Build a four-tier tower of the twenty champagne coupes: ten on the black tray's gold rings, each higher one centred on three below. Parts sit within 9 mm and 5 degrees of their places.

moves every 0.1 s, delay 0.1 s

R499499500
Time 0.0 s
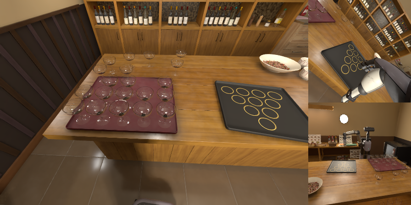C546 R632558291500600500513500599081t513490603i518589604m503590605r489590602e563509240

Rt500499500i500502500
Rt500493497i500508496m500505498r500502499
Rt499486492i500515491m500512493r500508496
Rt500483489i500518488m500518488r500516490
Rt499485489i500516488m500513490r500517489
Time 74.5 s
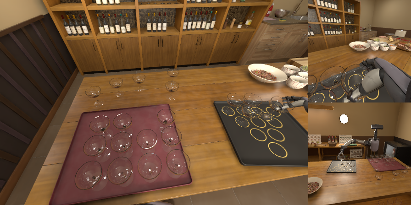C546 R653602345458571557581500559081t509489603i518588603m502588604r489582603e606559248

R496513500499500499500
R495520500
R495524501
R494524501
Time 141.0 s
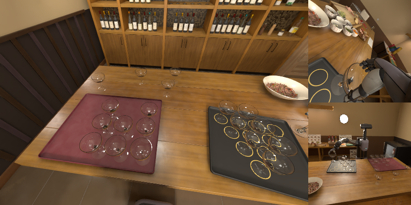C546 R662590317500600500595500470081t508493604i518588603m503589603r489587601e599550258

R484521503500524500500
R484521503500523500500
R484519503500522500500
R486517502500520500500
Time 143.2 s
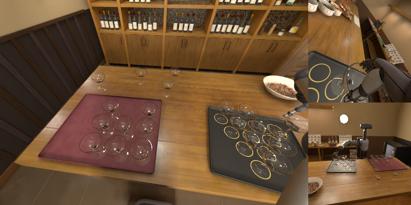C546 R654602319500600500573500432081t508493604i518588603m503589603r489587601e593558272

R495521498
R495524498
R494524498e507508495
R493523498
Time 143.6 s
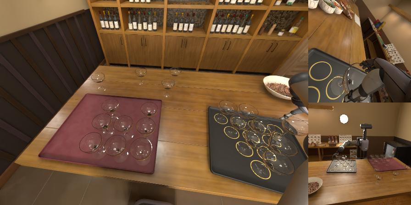C546 R653608319500600499573500432081t508493604i518588603m503589603r489587601e594559270

R494519498
R494514498
R496509498
R497505498
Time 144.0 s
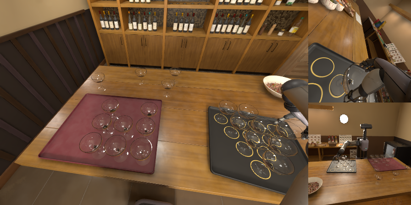C546 R651615318500600499573500432081t508493604i518588603m503589603r489587601e596561269

R498502499
hold
hold
Rt500508502i499497501m500497501r501497501
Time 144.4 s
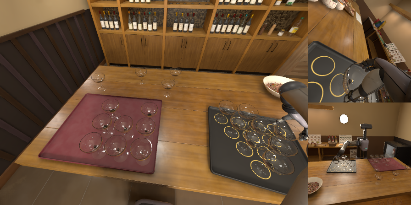C546 R651616318500600499573500432081t509493604i519588603m503589603r488588601e596561269

Rt500503500i500499500m500499500r500499500
R499498499t500499500i500501500m500501500r500501500
R500497498t500498500i500502500m500502499r500502500
R500496498t500497500i500503500m500504498r500503500
R500494498t500497499i500504499m500505497r500504500
R498489499t502488494i500510494m500512493r501510496
R495482500i499508495m500510495r501508496
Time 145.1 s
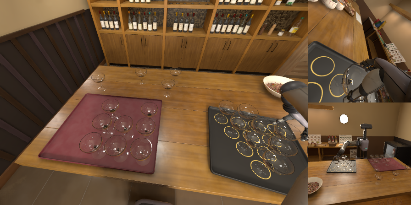C546 R651615318500600499573500432081t509489603i519592603m503594601r488592601e596561269

R485478504500497500500t503493496i499505497m500506498
R475477508500493500500t501500499i499500500m501499502r500501499
R462480512500487500500t502502501m501496504
R452484515500481500500t500501500e506481481
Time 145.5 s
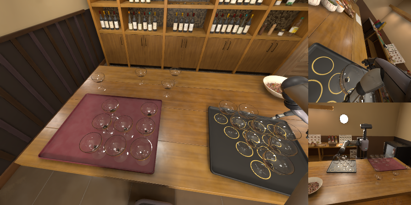C546 R648610319500600499575500433081t511480598i518599599m503602597r489599597e596557267

R446489515500477500500t501500500e506482480
R443493515500474500500e505486483
R442496514500473500500e503487486
R441498514500473500500e501489490
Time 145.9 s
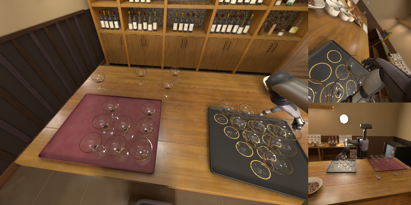C546 R633606324500600499587499452081t512481599i518598599m504598600r489598597e598551262

R440498512500474501500e500490493
R440498511500474501500e498490495
R440498509500474501500e497491497
R440498508500474501500e496492499
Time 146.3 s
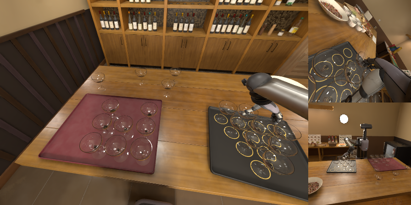C546 R615606328501600499598499479081t512481599i518598599m504598601r489598597e598547259

R440498507500474501500e496492500
R440498506500474500500e495492502
R440499504500473500500
R439499503500473500500
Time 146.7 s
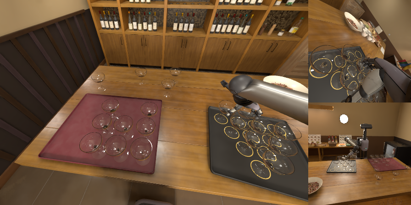C546 R594605331501600499599499511081t512481599i518598599m504598601r489598597e596544259

R439499501500474501500
R439498500500474501500e491492506
R440498499500474501500e491493507
R440499498500473501500e490494508
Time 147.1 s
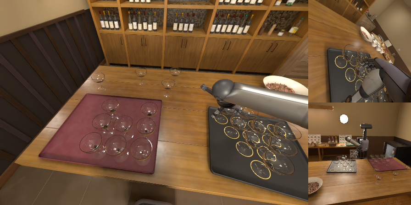C546 R578605332501600499594499535081t512481599i518598599m504598601r489598597e594542261

R440499496500473501500e489493509
R440499495500474500500e487493510
R440499494500474500500e486492511
R440499493500474500500e485493512
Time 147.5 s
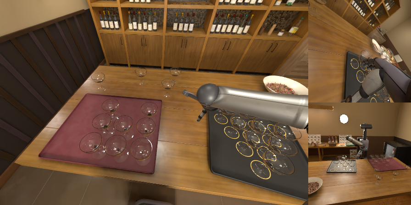C546 R557605331501600500577500563081t512481599i518598599m504598601r489598597e589539265

R440499491500473501500
R440499490500473501500
R440499489500474501500
R440499488500474500500e481493513
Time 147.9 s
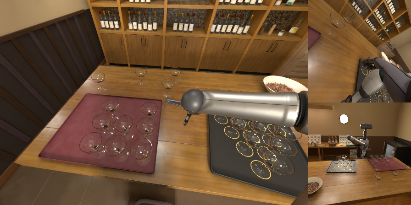C546 R539605328501600500556500583081t512481599i518598599m504598601r489598597e584536268

R441499486500474500500e481495513
R441499485500473500500e481496513
R442499484500474501500e480496513
R442498483500474501500e478496513
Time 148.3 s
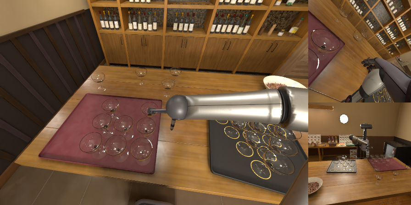C546 R520605324501600500530500595081t512481599i517598599m504598601r489598597e577534273

R442498482500474501500e477496513
R443499480500473500500e476497513
R443499479500473500500e475498513
R444499477500473500500
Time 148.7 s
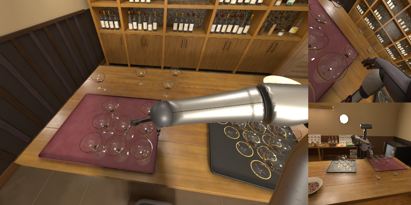C546 R505604320501600500506500600081t512481599i517598599m504598601r489598597e572533276

R444499477500474501500
R445499475499474501500
R446500474499474501500
R446501473500473501500e472504513
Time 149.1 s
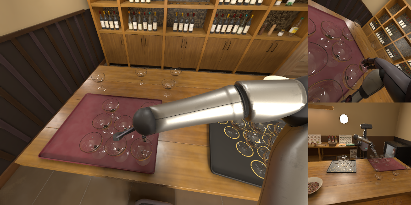C546 R488604313501600500477500597081t512481599i517598599m504598601r489598597e563532280

R447504472500473501500e470506513
R449507473500474501500e470508513
R456509476500478500500e472508511
R465508480500482500500
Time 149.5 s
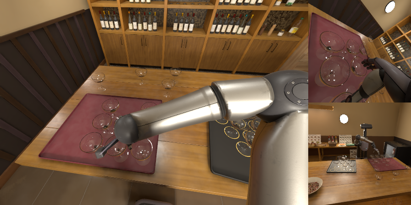C546 R471605304500600500450500587081t512481599i517598599m504598601r489598597e554534283

R478505486
R489503492500494501500
hold
R499500499
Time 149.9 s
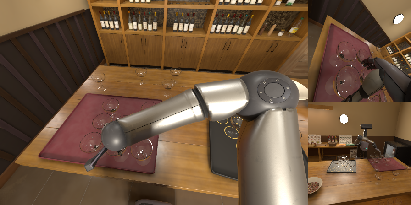C546 R462607299500600500437500578081t512481599i517598599m504598601r489598597e548535286

hold
hold
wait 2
R500500501
R500501501
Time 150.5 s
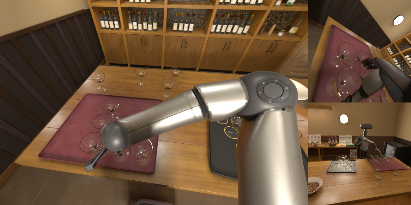C546 R462607299500600500437500578081t512481599i517598599m504598601r489598597e548536286

hold
R500500500
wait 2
R500503499
R500507499
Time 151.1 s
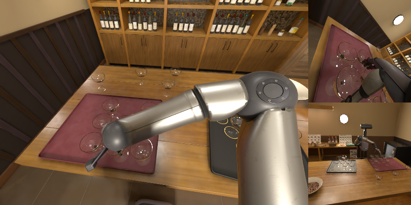C546 R462608299499600500437500578081t512481599i517598599m504598601r489598597e548536286

R500515499
R500520500
R500521500
R499518499
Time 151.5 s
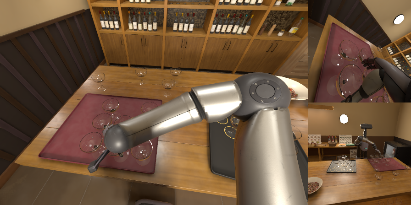C546 R462612299500600500437500578081t512481599i517598599m504598601r489598597e547537287

hold
hold
R500502500
hold
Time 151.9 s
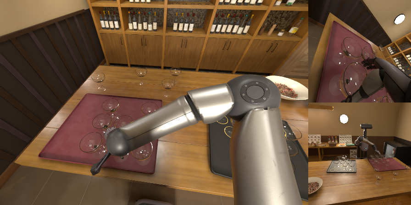C546 R462616299500600500437500578081t512481599i517598599m504598601r489598597e545539288

R500500500
hold
Rt502501501i501498501m499495501r500495502
Rt502506503i501495502r499495502
Rt502505503i501495502m499495501r499495502
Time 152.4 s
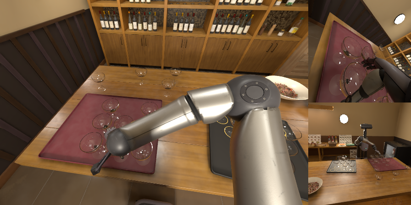C546 R462616299500600500437500578081t514482600i518596600m503595601r489595599e545539288

Rt500507503i500495502m500495501r500495502
Rt498510504i500495502m500495501r500495502
Rt498511504i500495502m500495501r500495501
Rt499512503i500495502m500495501r500495501
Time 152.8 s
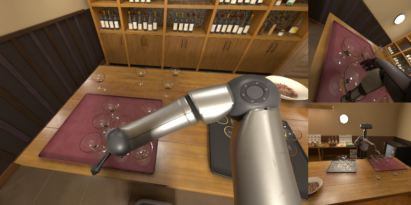C546 R462616299500600500437500578081t513490603i518590602m503590602r489590601e545539288

Rt499513503i500495502m500495501r500495501
Rt498513503r501495501
Rt497513503i500495501r501495501
Rt497512502r501495501
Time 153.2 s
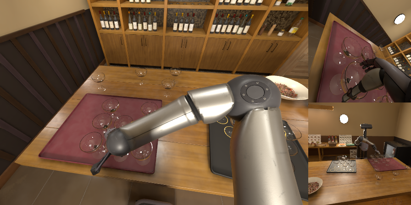C546 R462616299500600500437500578081t511492604i518589603m503589603r489585601e545539288

hold
Rt499512502r500495501
hold
R500499499
R500492499
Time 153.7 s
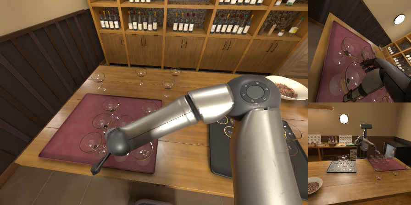C546 R462616299499600500437500578081t510493604i518589603m503589603r488584602e545539288

R500483500
R501466501e511486491
R504450501500501500500e516481486
R507437501500502500500e521478482
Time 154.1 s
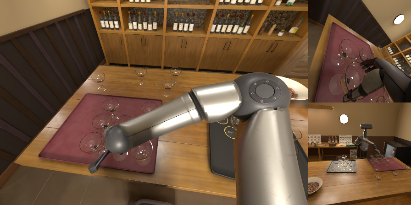C546 R463608299500600500437500578081t510493604i518589603m503588603r488584602e548535285

R509432501500503500500e523479480
R512438502500504500500e522482481
R517450503500505499500e522487483
R529467506500509499500e527491484
